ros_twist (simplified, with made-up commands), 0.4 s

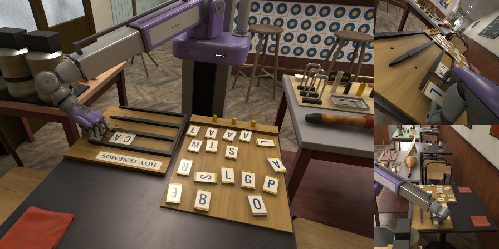R 613 -223 19, 0 5 -100, -8 100 5, 17, tips 17 21 105, 17 73 106, 7 33 75, -8 29 69, -17 31 61. Base. Camera 1177 249 545, -80 -21 -57, -28 96 3

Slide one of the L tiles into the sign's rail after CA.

twist: {linear: {x: -0.007, y: 0.090, z: 0.009}, angular: {x: 0.29, y: 0.02, z: -0.01}}
gripper: {position: 0.020}
thumb: {thumb_x: -0.001, thumb_y: -0.003, thumb_z: 0.001}
index: {index_x: -0.001, index_y: 0.003, index_z: -0.001}
middle: {middle_x: 0.000, middle_y: 0.000, middle_z: 0.000}
ring: {ring_x: 0.000, ring_y: 0.000, ring_z: 0.000}
little: {little_x: 0.000, little_y: 0.000, little_z: 0.000}
cmd_vel: {linear: {x: 0.000, y: 0.000}, angular: {z: 0.000}}
